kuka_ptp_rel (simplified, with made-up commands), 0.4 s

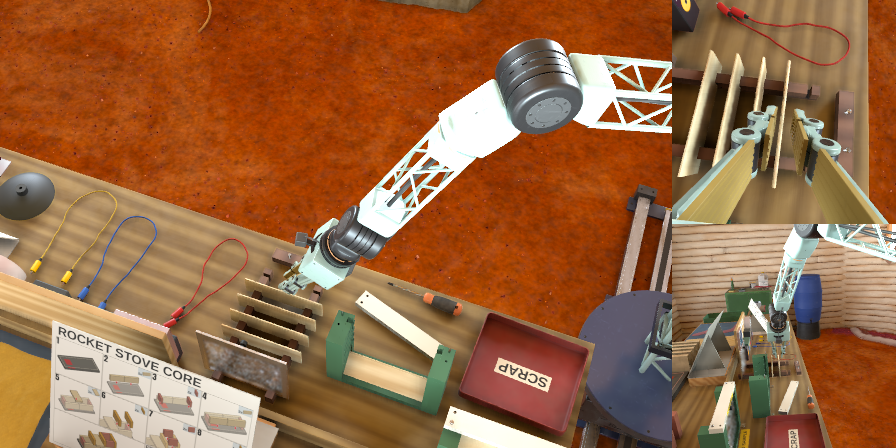R joints -30 69 79 111 -14 -85, 983 458 125, 49 2 -87, -1 -100 -2, 20. Torso joints 334. Base. Camera 539 1312 1822, 20 -51 -84, -93 -36 0

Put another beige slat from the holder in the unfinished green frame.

PTP_REL {A1 -0.01, A2 1.32, A3 -1.52, A4 -0.05, A5 -0.53, A6 -0.21}
